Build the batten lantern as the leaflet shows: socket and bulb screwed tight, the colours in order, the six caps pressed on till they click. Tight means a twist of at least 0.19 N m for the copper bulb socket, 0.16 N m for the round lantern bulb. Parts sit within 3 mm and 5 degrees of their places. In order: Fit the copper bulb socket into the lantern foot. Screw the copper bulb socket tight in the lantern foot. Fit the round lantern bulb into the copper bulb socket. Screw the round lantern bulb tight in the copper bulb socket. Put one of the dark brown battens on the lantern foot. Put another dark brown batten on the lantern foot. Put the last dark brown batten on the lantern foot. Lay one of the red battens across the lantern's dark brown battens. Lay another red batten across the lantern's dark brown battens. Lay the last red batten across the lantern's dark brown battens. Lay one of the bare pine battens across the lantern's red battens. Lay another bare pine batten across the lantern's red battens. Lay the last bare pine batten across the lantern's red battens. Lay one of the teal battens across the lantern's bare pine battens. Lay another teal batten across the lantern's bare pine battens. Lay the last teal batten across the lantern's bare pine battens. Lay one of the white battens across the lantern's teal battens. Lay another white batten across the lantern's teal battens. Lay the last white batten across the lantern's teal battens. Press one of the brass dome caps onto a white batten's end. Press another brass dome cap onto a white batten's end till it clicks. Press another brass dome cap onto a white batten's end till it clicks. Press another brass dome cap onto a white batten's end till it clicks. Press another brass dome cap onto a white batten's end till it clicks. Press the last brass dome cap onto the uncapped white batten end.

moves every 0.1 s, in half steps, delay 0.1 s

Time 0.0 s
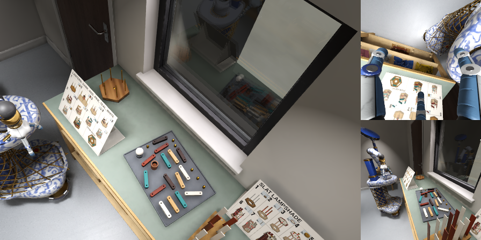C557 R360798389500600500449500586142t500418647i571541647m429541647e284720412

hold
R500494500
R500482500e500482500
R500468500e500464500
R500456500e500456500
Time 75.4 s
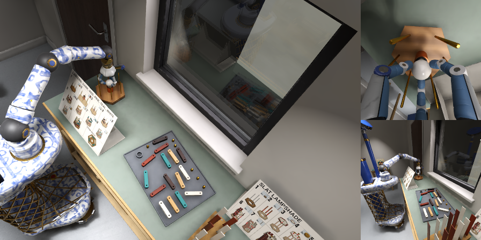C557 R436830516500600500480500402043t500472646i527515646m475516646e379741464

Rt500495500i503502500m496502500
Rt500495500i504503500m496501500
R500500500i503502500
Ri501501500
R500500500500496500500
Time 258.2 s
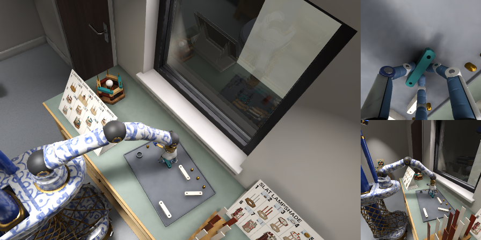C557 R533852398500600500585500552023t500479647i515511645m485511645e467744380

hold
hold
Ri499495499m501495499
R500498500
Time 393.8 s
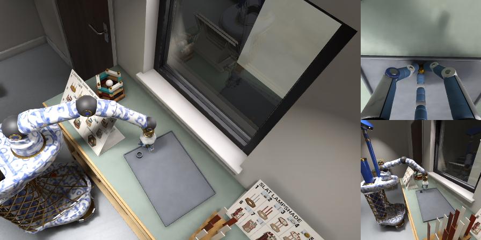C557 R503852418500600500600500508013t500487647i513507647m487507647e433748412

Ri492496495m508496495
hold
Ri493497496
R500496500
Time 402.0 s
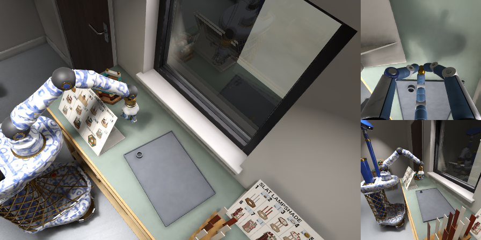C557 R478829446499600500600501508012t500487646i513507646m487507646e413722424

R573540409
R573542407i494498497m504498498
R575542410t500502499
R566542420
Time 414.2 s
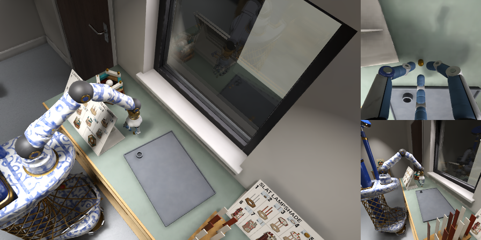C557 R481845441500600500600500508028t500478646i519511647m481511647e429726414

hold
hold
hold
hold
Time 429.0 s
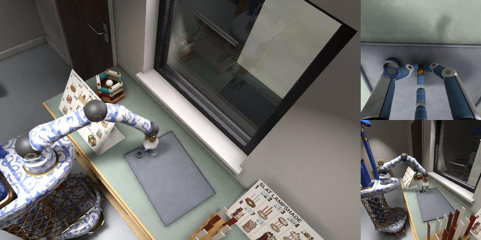C557 R506852411500600500600500508014t500485647i512507646m486508647e445737399

Rt500504497i493496496m506496496
Rt500506496i491495494m508495494
Ri492495496
Ri493496496m508496496
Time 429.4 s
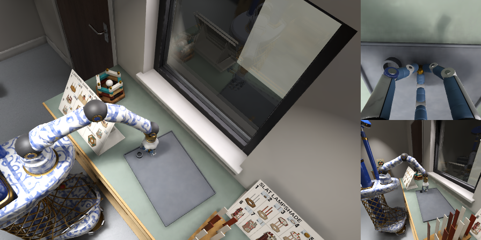C557 R506852411500600500600500508012t500486646i511506646m487507646e445737399

R500496500
R498480501
R492460508
R474446528
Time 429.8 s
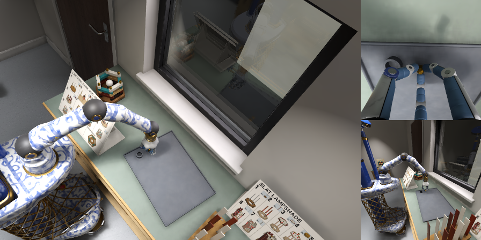C557 R506849412500600500600500508012t500486646i511507646m487507646e445735399

R456440553
R440446573
R431456585
R427462591
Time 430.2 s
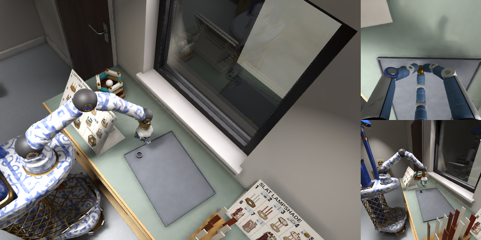C557 R495838425500600500600500508012t500486646i511507646m487507646e436725403

R425462592
R425460590
R425460590
R425460590
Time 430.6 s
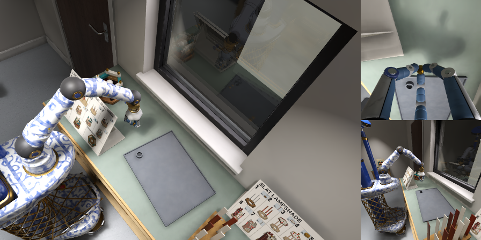C557 R479829445500600500600500508012t500486646i511507646m487507646e424718411

R425460590
R426460588
R426462588
R427462591
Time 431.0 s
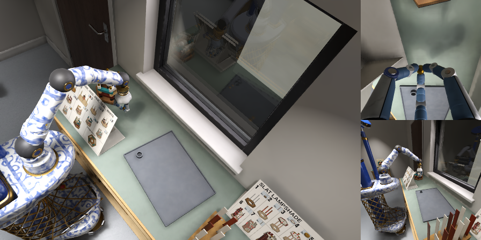C557 R463820465500600500600500508012t500486646i511507646m487507646e412715418

R425462590
R425466590
R425472592
R424480594
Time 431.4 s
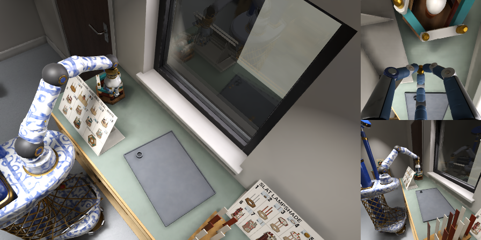C557 R447812485500600500600500508012t500486646i511507646m487507646e404715424

R422486594
R422488594
R423492592
R428496587
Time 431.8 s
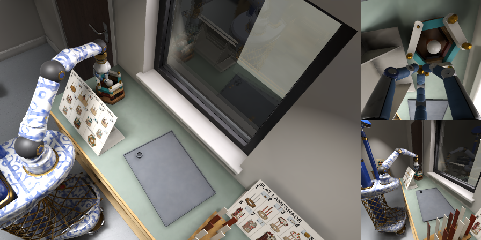C557 R430809506500600499600500508012t500486646i511507646m487507646e397722434

R439500575
R461512548
R482522520
R497516505
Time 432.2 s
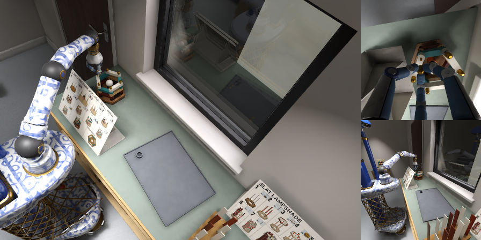C557 R419811520500600499600500508012t500486646i511507646m487507646e393734444

hold
hold
R500498500i493495496m507497496
R500500500
R500512500
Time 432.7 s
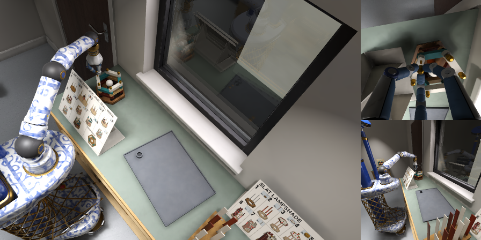C557 R418812521500600500600500508012t500486646i511506646m487507646e393735444

R500522502t500504498i494497497m506498498
R500520502i495497498m504498499
R500514502
R500514500m505498498
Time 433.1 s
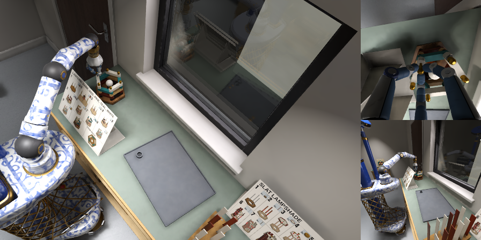C557 R418816521500600500600500508012t500486646i511506646m487508646e393736445

R500514500i495497497
R500508498
hold
hold
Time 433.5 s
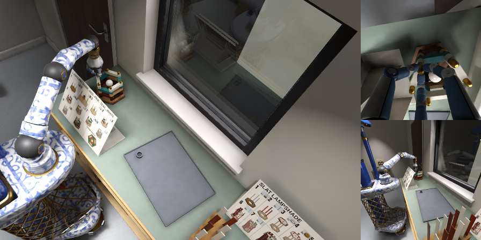C557 R418818521500600500600500508012t500486646i511507646m487508646e393737445

hold
R502504500
R500506500
R500506500
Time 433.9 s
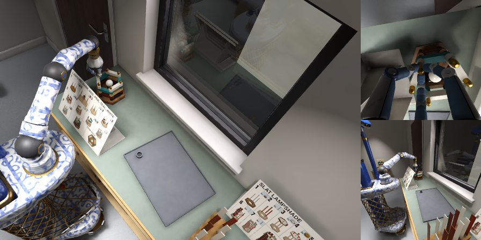C557 R418819521500600500600500508012t500486646i512507646m487508646e393737445

hold
R500502500
hold
hold
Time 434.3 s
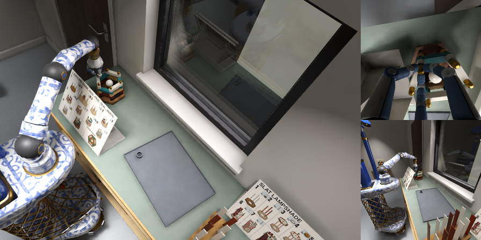C557 R418820521500600500600500508012t500486646i512507646m487508646e393738446

Rt500503499i495498498
Rt500501499i498499499m501499499
Rt500499500i501500500m499500500
Rt500499500i501501500m499501500
Rt500498500i502501500m498501500
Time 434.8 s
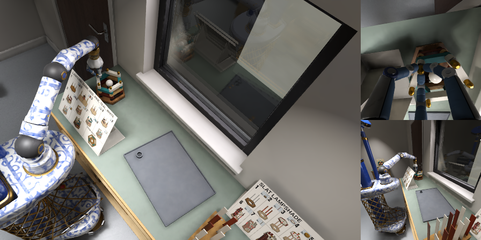C557 R418820521500600500600500508014t500485646i512507646m486508646e393738446

Rt500498500
Rm499501500
Rt500499500i502501500
Rt500499500m499500500
R500494500
R500492500t500499500
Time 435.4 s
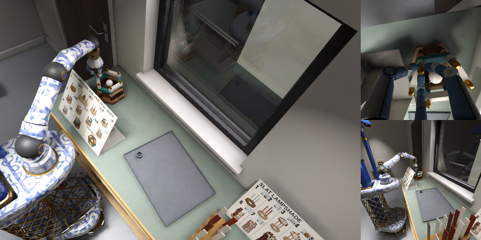C557 R418820521500600500600500508019t500483646i515509646m485509646e393738446

R500494498
hold
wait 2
Rt500503500i497498500m504498500
hold
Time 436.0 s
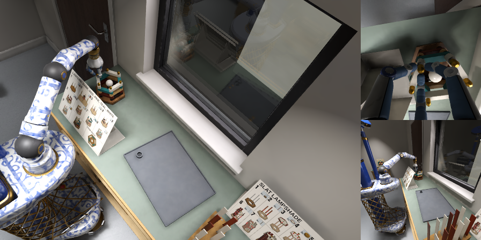C557 R418819521500600500600500508020t500482646i515509646m484509646e393737445

Rt500503500i497498500m504498500
Rt500503501i496498500m504498500
Rt500503501i500501500m500499500
Rt500501499i497498498m504498498
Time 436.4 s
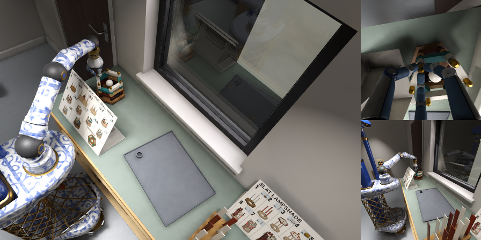C557 R418819521500600500600500508013t500485647i513507647m488507647e393737445

Rt500507496i490494494m511494494
Rt500512493i483490490m517490489
Rt500513493i482490489m518490488
hold
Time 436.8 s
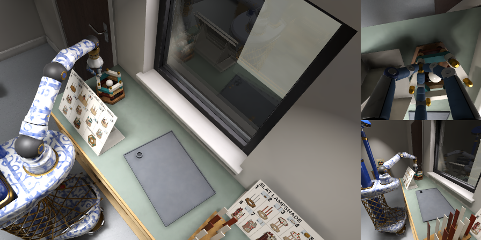C557 R418819521500600500600500508010t500487646i511506646m489506646e393737445

hold
R500502500t500517490i478488485m522488484
R500506500t500518489i477487483m524487483
R500512500
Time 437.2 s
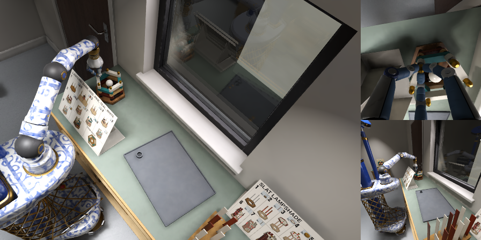C557 R418819521500600500600500508009t500487645i511506645m489506645e393737445

R500518500
R500518500
hold
hold
R500504502t500513493i482490489m519490488
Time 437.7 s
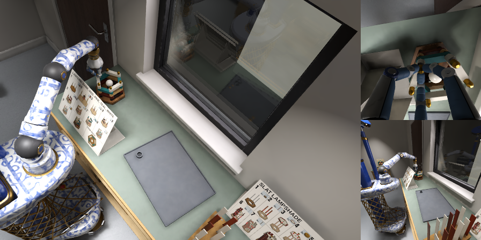C557 R418819521500600501600499508009t500488645i511506645m489506645e393737446

R500492502t500509496i487493493m514492492
R500484500t500507497i490495495m511494494
R500478500t500505497i492496496m509495495
R500482500t500504498i495498497m508497496
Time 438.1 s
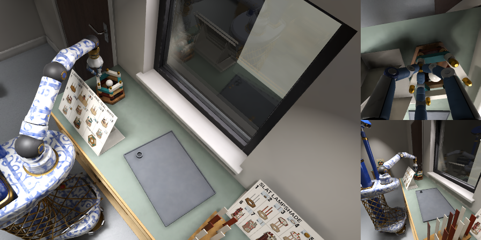C557 R419817521500600500600500508003t500490644i508504644m491505645e393737445

Rt500499501i499499500m502499499
Rt500499501i499500500
Rt500496503i504502503m497502503
Rt500500503i500501503m499501503
Rt500501502m500500502
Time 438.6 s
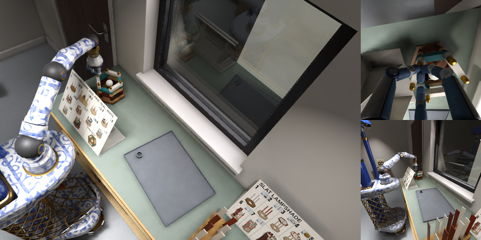C557 R418816521500600500600500508004t500489645i508504645m492504645e393736445

Rt500504501i497499501m503498501
Rt500497500i503502500m497502500
Rt500490500i509505500m491505500
hold
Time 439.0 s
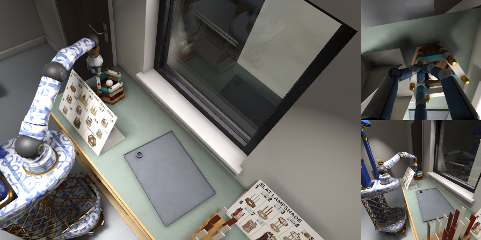C557 R418816521500600500600500508005t500489647i509505647m491505647e393736445

Rm493504500
hold
hold
hold
R500502500
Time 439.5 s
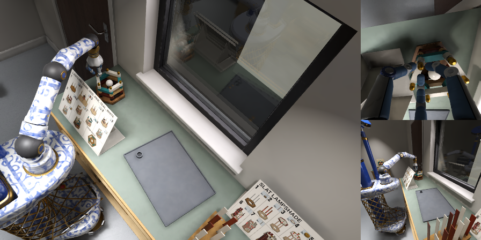C557 R418816521500600500600500508023t500481647i516510647m483509646e393736445

R500504500
R500508500
R500512500
R500514500
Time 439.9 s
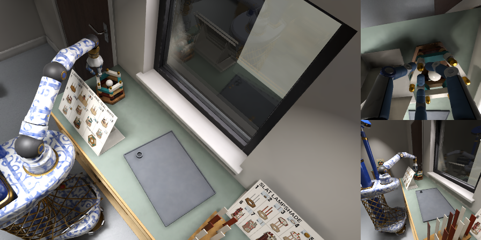C557 R418817521500600500600500508023t500481647i517510647m483510646e393737445

R500514498
R500510498
hold
hold
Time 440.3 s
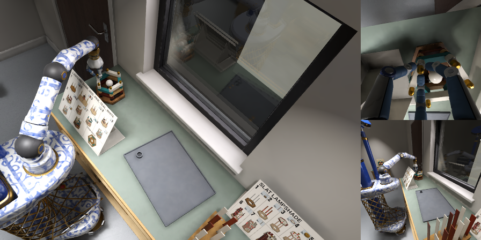C557 R418820521500600500600500508023t500481647i517510647m483510646e393738446

hold
Rt500505500i495497500m504498500
hold
Rt500505500i495497500m504498500
Rt500505500i496497500m504498500
Rt500502499i498499499m501499499
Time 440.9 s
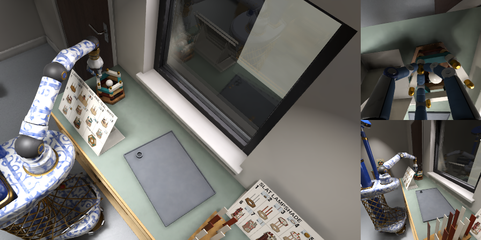C557 R418820521500600500600500508015t500485647i512507647m486508647e393738446

R500500500t500504497i494496496m505497497
Rt500507496i491495494m508495495
hold
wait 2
R500492500t500505498i494496497m506497497
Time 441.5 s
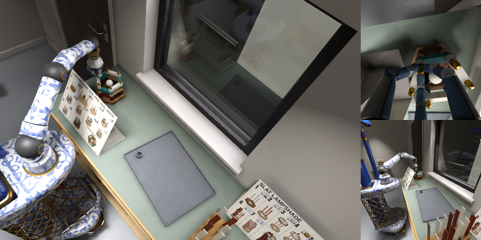C557 R418820521500600500600500508011t500486646i511507646m487507646e393738446

R500488500t500504498i495497497m505497498
R500484500m505498498
R500480498t500504498i495497497m505498498
R500484498t500503499i497498499
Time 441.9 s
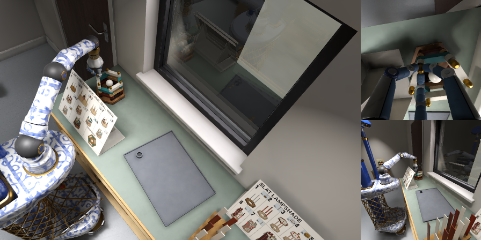C557 R418818521500600500600500508011t500487646i510506646m487507646e393737445

R500488500i498499500m502499499
hold
Rt500499502i502501502m498501502
Rt500502502i499499502m500500502
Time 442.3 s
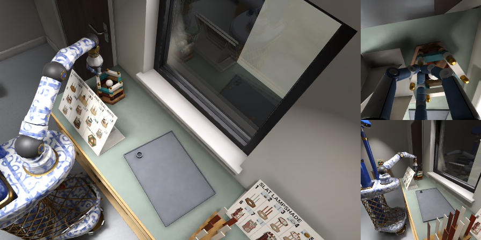C557 R418816521500600500600500508003t500490645i507504645m491505644e393736445

Rm501499502
Rt500505500i496498500m503498501
R500490500t500493500i507504500m495503500
R500472500t500488500i512507500m489506500
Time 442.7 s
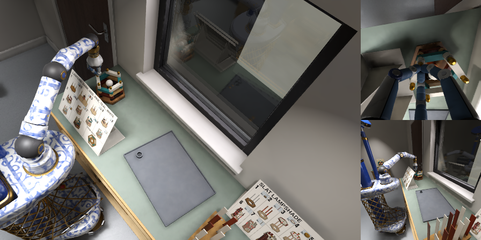C557 R418816521500600500600500508002t500491647i507504647m491505647e393736445

R499450496t500483500i517510500m485509500
R497432487t500481500i517510500m484509500
R494422476
R488422458m493504500
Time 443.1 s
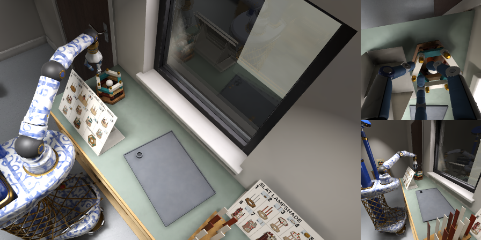C557 R418806520500600500600500508034t500474647i522513647m478513647e392732443

R483430444
R482438440
R484452448
R491470465
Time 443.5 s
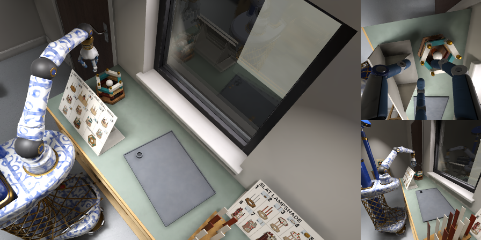C557 R415790509500600501600500508050t500467647i528516647m472516647e389717432

R495484480
hold
hold
hold
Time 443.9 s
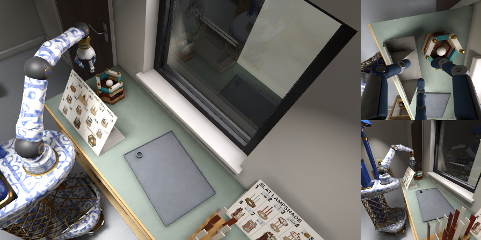C557 R413786504500600500600500508050t500467647i528516647m472516647e387712427

hold
hold
hold
hold
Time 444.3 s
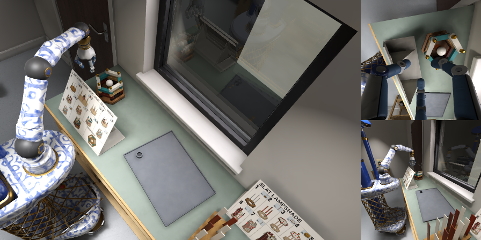C557 R413786504500600500600500508050t500467647i528516647m472516647e387713427

hold
hold
hold
hold
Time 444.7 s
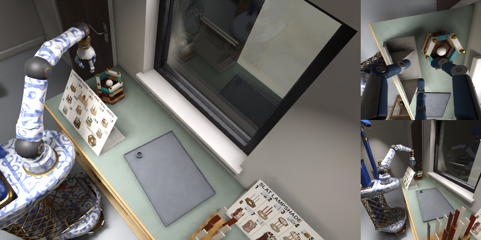C557 R413786504500600500600500508050t500467647i528516647m472516647e387713427

done
